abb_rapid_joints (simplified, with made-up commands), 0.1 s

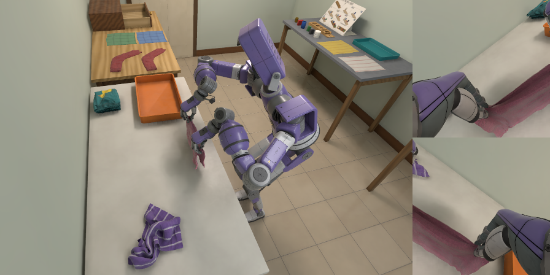R joints 114 48 -75 131 55 -94 78, 479 -115 158, -1 0 -100, 100 0 -1, 1, tips 15 36 125, 21 51 126, 4 53 126, -13 47 122. L joints 100 40 -60 130 49 -105 72, 480 96 158, -1 0 -100, -100 1 1, 0, tips 15 -38 125, 22 -52 126, 4 -50 125, -13 -47 121. Torso joints 343. Base. Camera 715 852 1034, -23 -66 -71, -96 28 5
T_ROB_R: MoveAbsJ [114.1,47.9,-75.0,130.6,55.5,-94.0,77.5], v10, fine, tool0;
T_ROB_R: g_MoveTo 0.6;
T_ROB_R: Set_thumb [15.1,36.4,125.3];
T_ROB_R: Set_index [21.2,51.5,126.0];
T_ROB_R: Set_middle [4.2,52.5,126.1];
T_ROB_R: Set_ring [-12.5,46.9,122.0];
T_ROB_L: MoveAbsJ [100.1,39.8,-59.5,129.7,48.6,-105.0,71.5], v10, fine, tool0;
T_ROB_L: g_MoveTo 0.0;
T_ROB_L: Set_thumb [14.8,-37.9,125.1];
T_ROB_L: Set_index [21.8,-52.1,126.2];
T_ROB_L: Set_middle [4.1,-50.2,125.0];
T_ROB_L: Set_ring [-12.9,-46.7,121.4];
Set_torso [343.5];
Set_base [0.0,0.0,0.0];

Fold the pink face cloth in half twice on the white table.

T_ROB_R: MoveAbsJ [112.7,48.0,-75.8,129.2,54.7,-92.4,76.8], v80, fine, tool0;
T_ROB_R: g_MoveTo 0.0;
T_ROB_R: Set_thumb [19.5,74.4,106.3];
T_ROB_R: Set_index [18.7,29.0,115.0];
T_ROB_R: Set_middle [4.8,41.4,120.5];
T_ROB_R: Set_ring [-12.5,46.8,122.0];
T_ROB_L: MoveAbsJ [101.1,40.5,-62.9,128.0,48.7,-102.4,72.4], v150, fine, tool0;
T_ROB_L: Set_thumb [19.2,-75.2,106.3];
T_ROB_L: Set_index [18.7,-29.8,115.1];
T_ROB_L: Set_middle [4.8,-41.7,120.0];
T_ROB_L: Set_ring [-12.9,-47.1,121.7];
